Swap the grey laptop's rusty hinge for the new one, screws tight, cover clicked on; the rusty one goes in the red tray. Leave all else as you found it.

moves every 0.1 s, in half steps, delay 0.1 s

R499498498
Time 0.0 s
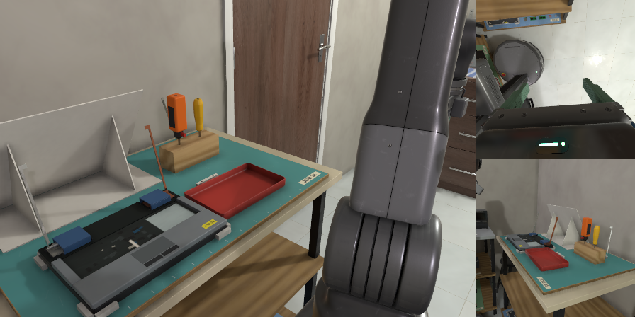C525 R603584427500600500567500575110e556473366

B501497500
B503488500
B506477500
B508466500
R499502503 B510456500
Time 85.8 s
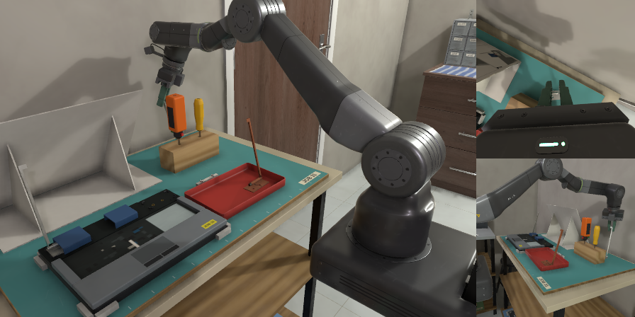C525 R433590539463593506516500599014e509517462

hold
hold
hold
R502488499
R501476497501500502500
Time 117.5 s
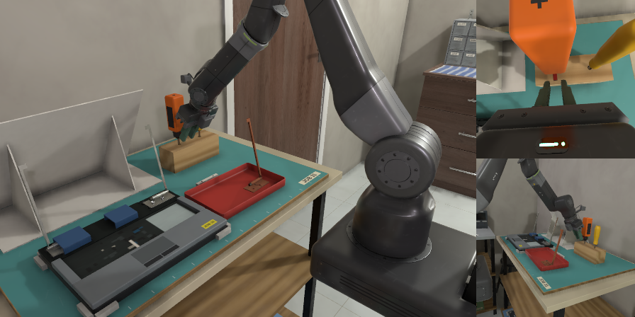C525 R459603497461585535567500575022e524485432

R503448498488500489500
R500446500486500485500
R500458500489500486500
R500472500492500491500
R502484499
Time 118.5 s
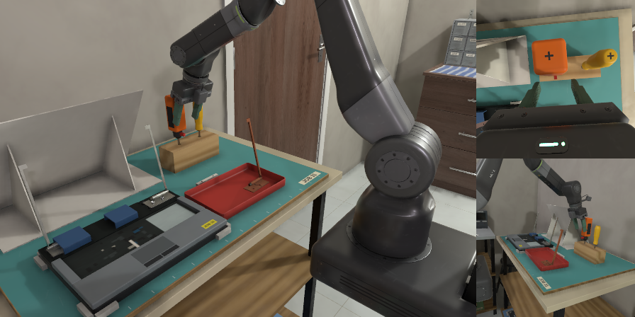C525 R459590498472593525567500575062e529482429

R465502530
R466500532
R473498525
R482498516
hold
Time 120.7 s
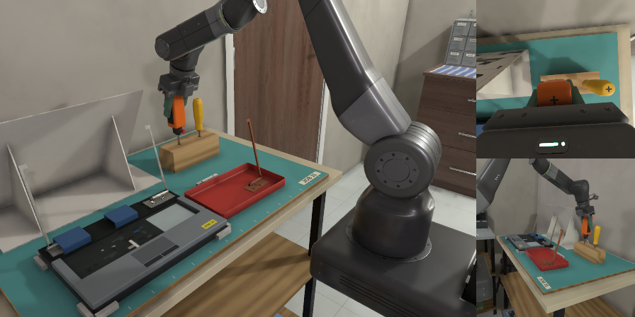C525 R449585506473593525567500575042e523487434

R513404487
R526424471
R539458446
R545488423
R534504409
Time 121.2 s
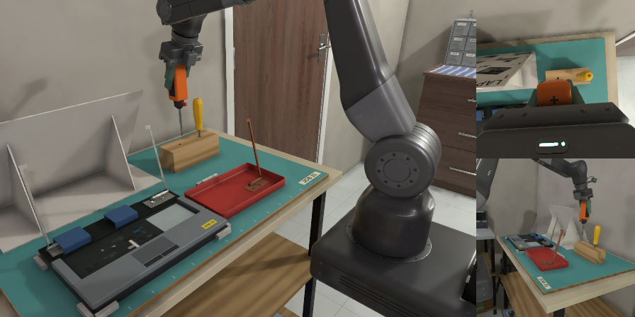C525 R454565499472593525567500575042e534478425

R517508398
R505512394
R498510394
R492508396
R490508397501500502500
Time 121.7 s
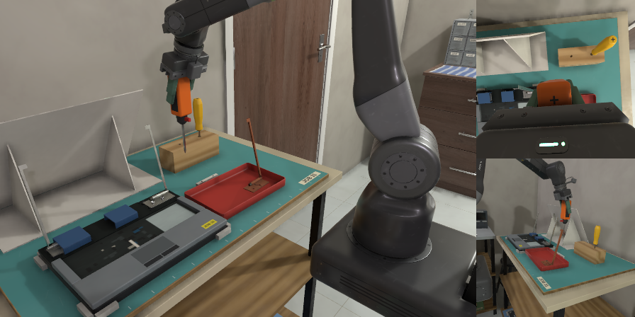C525 R458568472472593526567500574042e544472412

R483510397
R475510399
R459510412498500501500
R448512427
R450524449
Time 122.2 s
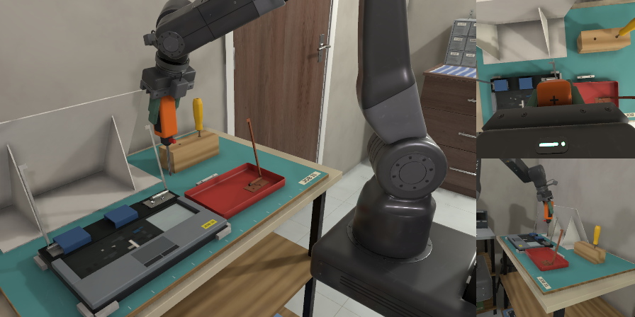C525 R451571445471592526567500574042e544471403

R463534469
R481532486
R495524496
R503512501
hold
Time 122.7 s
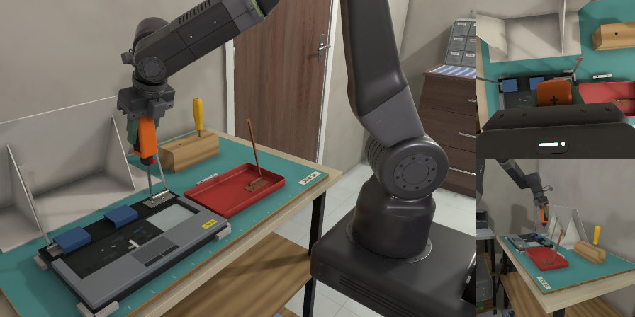C525 R442579437471592526567500574042e534475402

hold
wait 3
R504496502
hold
hold
hold
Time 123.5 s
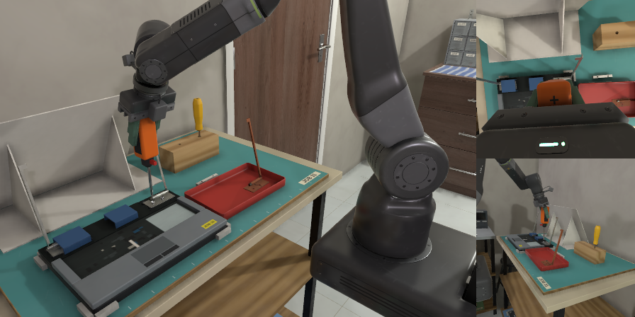C525 R443580437471592526567500574042e534475402

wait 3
R502502499
R503508498
R503510498
R504508499
R503508501
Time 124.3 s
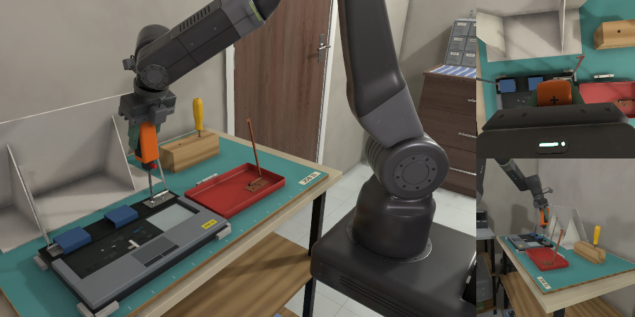C525 R443582437471592526567500574042e533475402

R503506501
R503506501
R502508499
R502512499500500500500
R503514501
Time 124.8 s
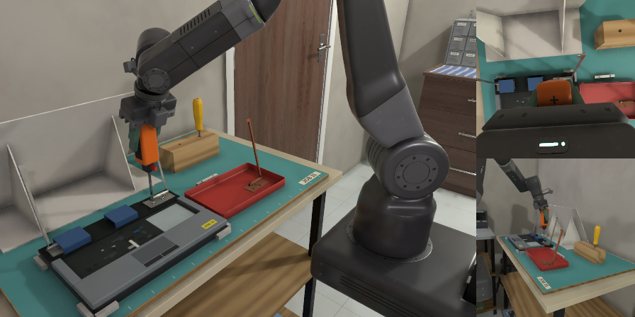C525 R443583437471592526567500574042e532476402

R503516501
hold
hold
hold
hold
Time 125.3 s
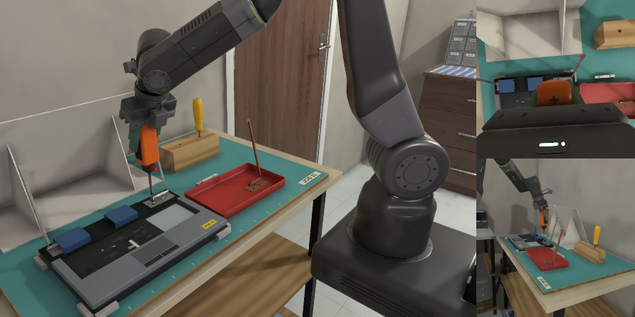C525 R443583436471592527567500575042e532476402

R501516502
R501518502
hold
hold
hold
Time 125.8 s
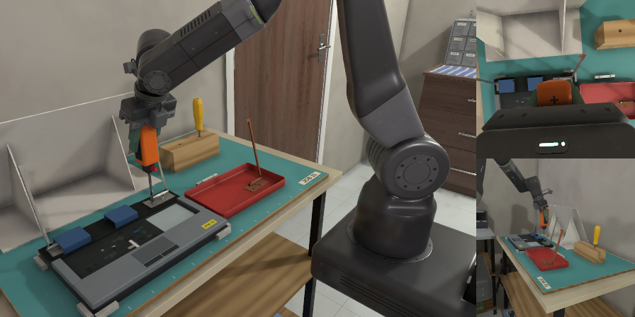C525 R443584436471592527567500575042e531476402

hold
hold
hold
hold
R503516501
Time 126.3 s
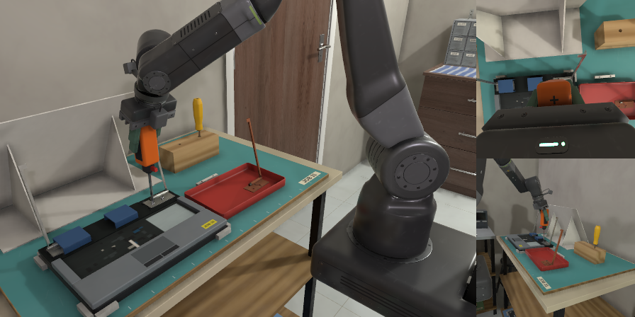C525 R443584437471592527567500575042e531476402

hold
hold
hold
hold
hold
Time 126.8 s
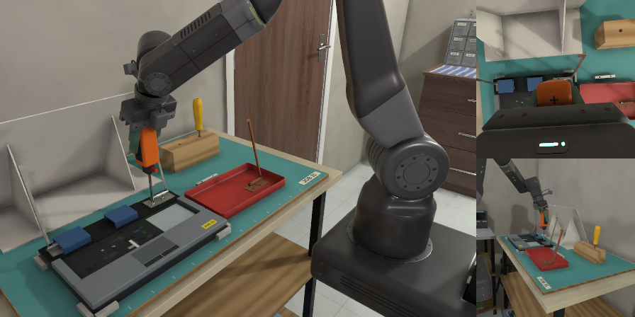C525 R443584437471592527566500575042e531476402

hold
R503514501
hold
hold
hold
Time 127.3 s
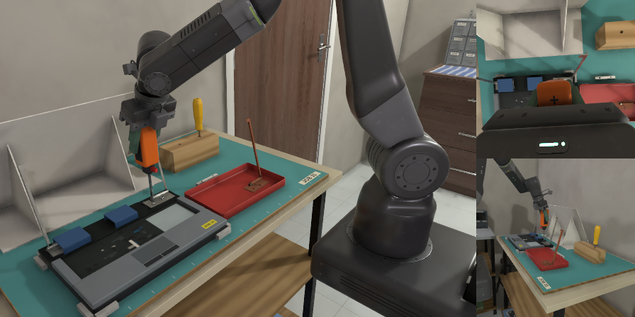C525 R443584436470592526565499576042e531476402

hold
hold
R501516502
hold
hold
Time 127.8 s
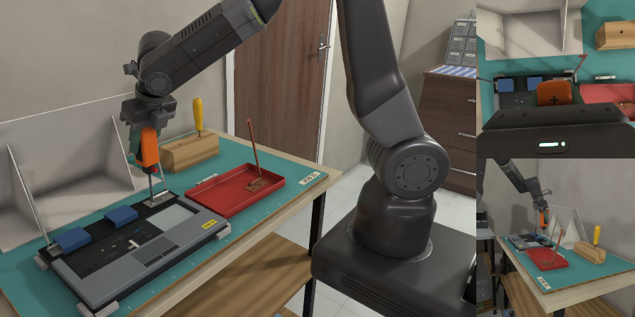C525 R443584436470592526565499576042e531476402

hold
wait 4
R503510501497500499500
R503504501497496499500
R503500501
R503496501500498500500
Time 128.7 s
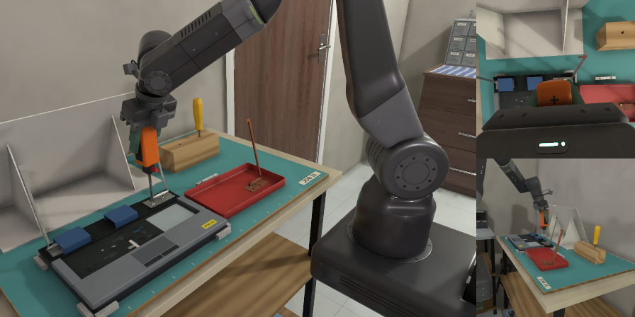C525 R443584437470592525564500577042e532476402

R502492499500498500500
R502488499
R503482501500502500500
R506482501500506500500
R509482506500506500500
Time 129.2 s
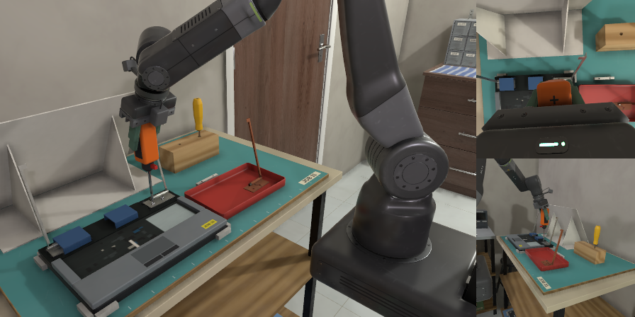C525 R443582437470592525564500577042e533475402

R513484513500506500500
R520490520
R524498522
R519502519
R511506510
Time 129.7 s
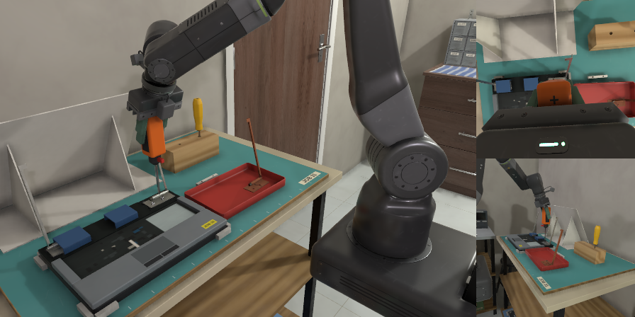C525 R447580441471592526567500574042e536474403

R507508503
R504510499
R503508501
R502506499
R502506499
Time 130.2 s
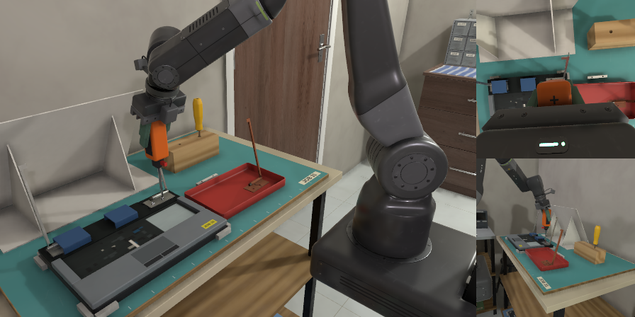C525 R447583442471592526567500574042e535475404

R504508499
R503512501
R503514501
hold
hold
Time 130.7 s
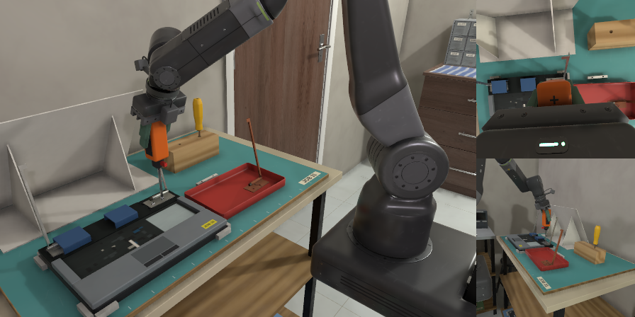C525 R447583442471592527567500574042e534475404

R503516501
R503518501
hold
hold
hold
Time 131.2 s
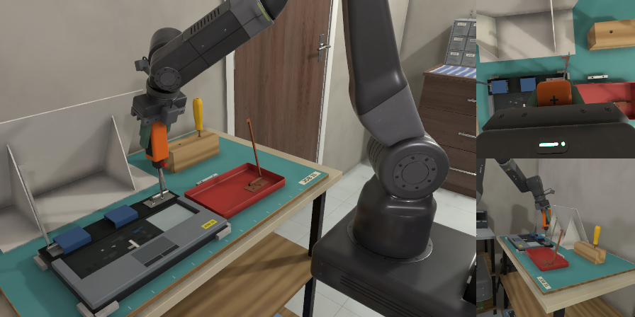C525 R448583442471592527567500574042e534475403

hold
hold
hold
hold
hold
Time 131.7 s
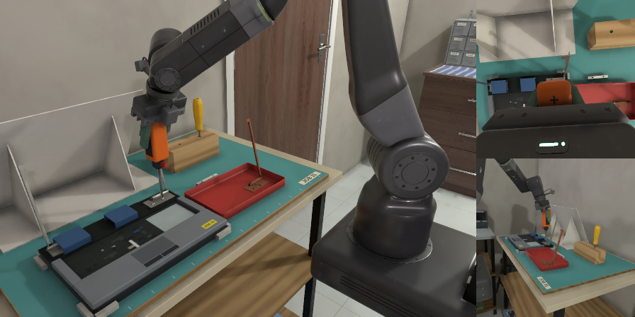C525 R448584442471592527567500574042e534475403

R503516501
hold
hold
R501516502
hold
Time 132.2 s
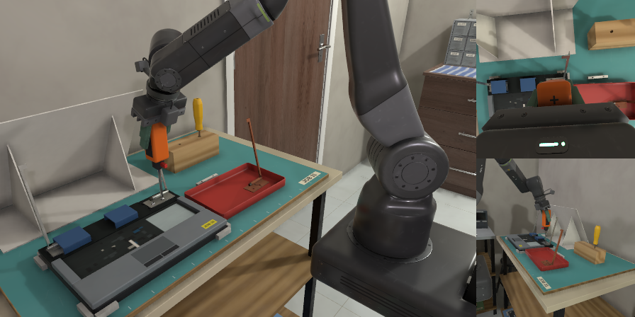C525 R448584442471592527567500574042e534475403

hold
hold
R503514501
hold
hold
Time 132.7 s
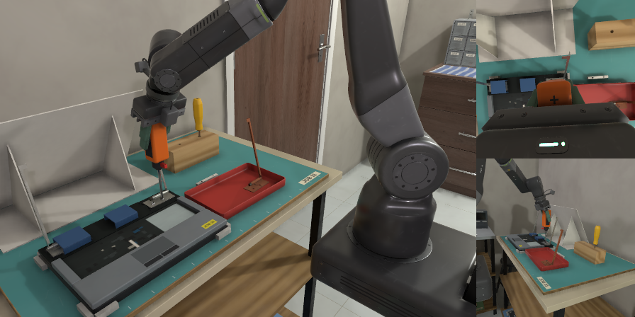C525 R447584442471592527567500575042e534475404

hold
hold
hold
hold
hold
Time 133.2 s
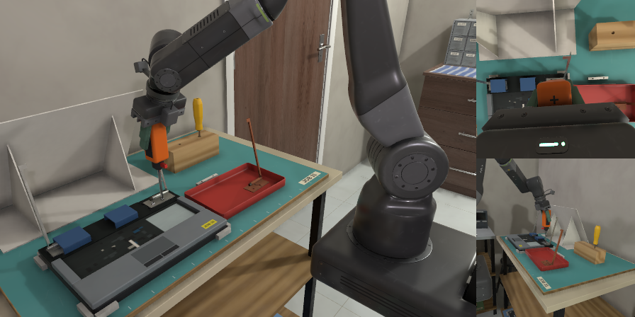C525 R447584442470592526565499576042e534475404

hold
R503516501
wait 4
R503510501497500499500
R503504501497496499500
R503500501497496499500
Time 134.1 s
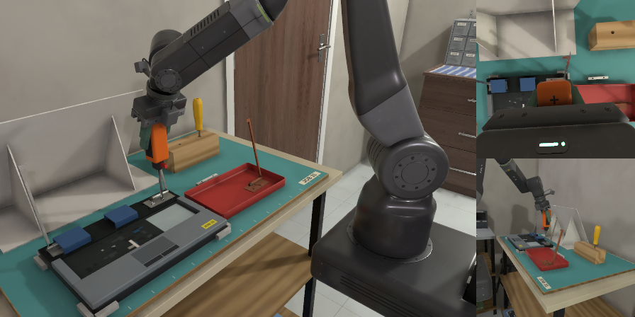C525 R447584442470592526565500576042e534475404

R502496499499496498500
R502492499
R504488499
R504484499498504501500
R504480499
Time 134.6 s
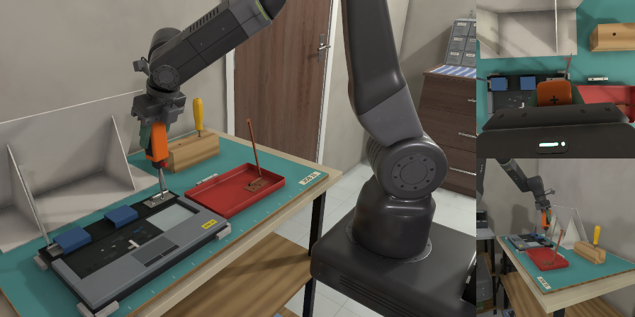C525 R447583442470592525563500578042e535475404

R507468503500504500500
R512454507
R530438521
R548432538
R554442561
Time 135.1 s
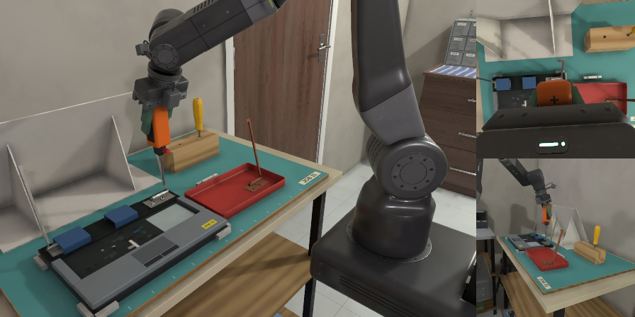C525 R450573444471592525565500576042e542472404

R548458581
R533474598
R520486604
R512494607503502501500
R507496605
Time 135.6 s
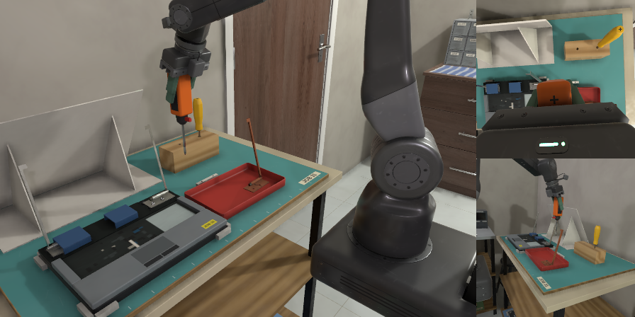C525 R461564467471592525565500576042e549470409

R499498605500502500500
R490498606
R475498597
R462500584
R457512562503502501500
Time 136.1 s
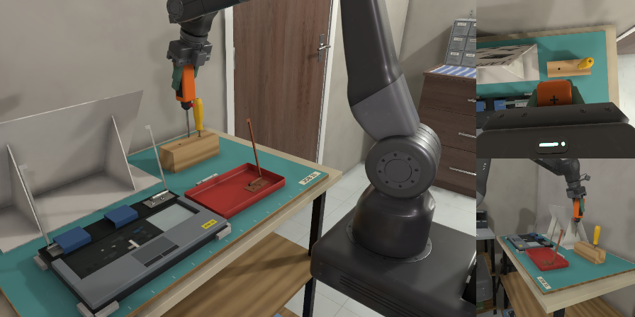C525 R458563496471592525566500575042e538476422

R463526538
R478528517
R493522504
R502510499
hold
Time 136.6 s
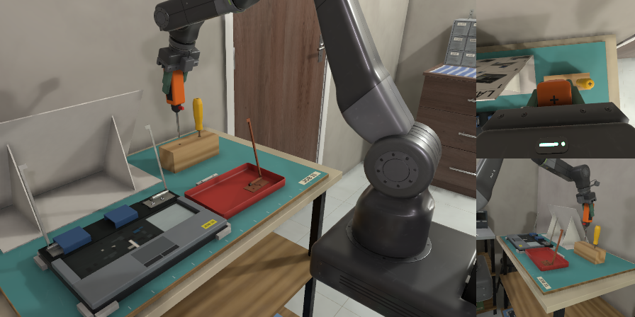C525 R450570506471592526567500574042e529482430

hold
hold
hold
R501498497
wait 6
R502504496
R502514496
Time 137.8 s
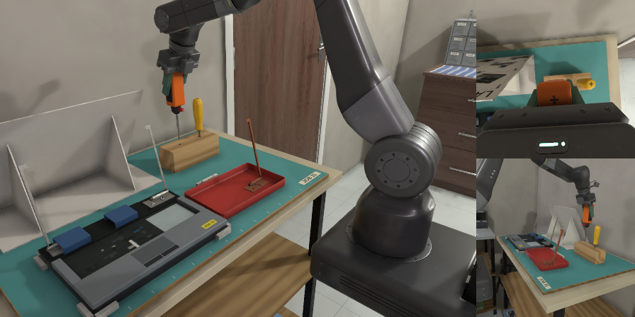C525 R450571506471592526567500574042e528482430

R502524499
R502528499
R502540499
R502548499
R502548499
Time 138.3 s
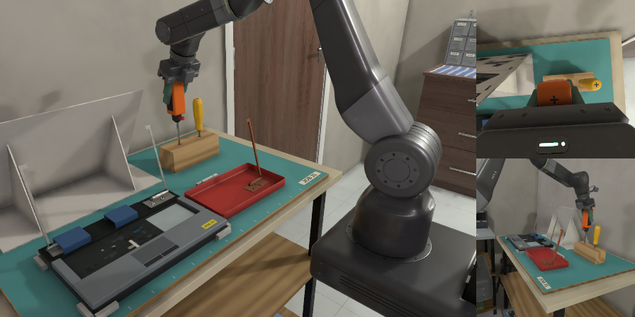C525 R450579506471592526567500574042e526484432

R503544498
R503532498
R503518498
R503508498
hold
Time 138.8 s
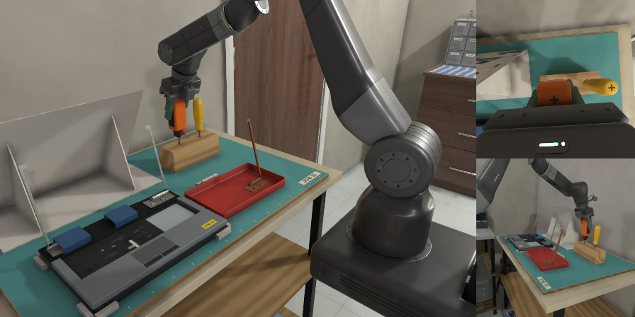C525 R450590506471592527567500574042e522487434

hold
R502498499500500500524
hold
hold
hold
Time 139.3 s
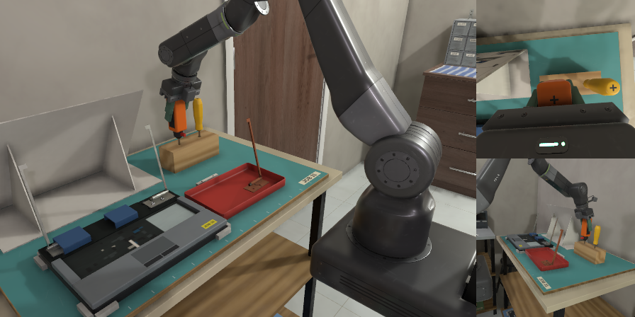C525 R450590506471592527567500574044e522487434

hold
hold
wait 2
R514496489
R529496474
R545492459
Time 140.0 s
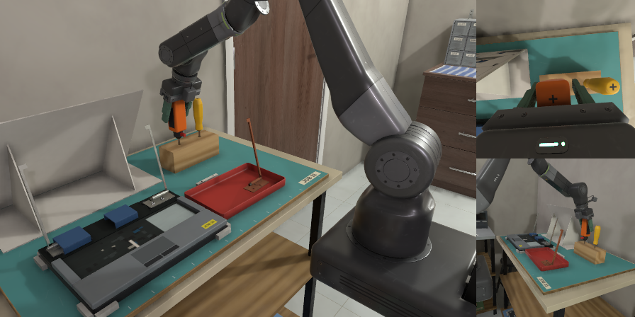C525 R451590505471592526567500574066e523487434

R555490445500502500500
R555488426494512499500
R544488410490522499500
R523488399487534499500
R505488394484546498504
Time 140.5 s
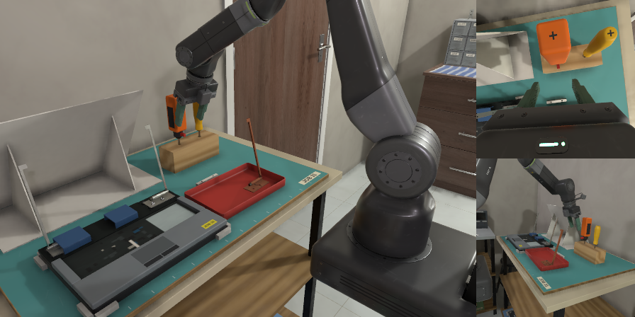C525 R463588488473593526573502568066e534478423

R496490391484552498500
R493492390486552497500
R485496393486552497500
R474500398487554499500
R462506401489556498500
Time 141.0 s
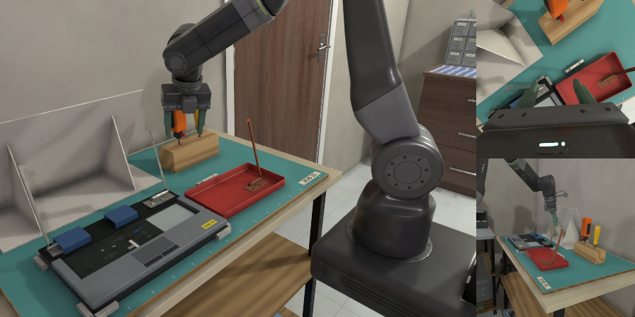C525 R462585458486596523596507527070e536475410

R451514406491558497500
R438522416492556495500
R432526425494554494500
R426530434495552496500
R425536439498550497500
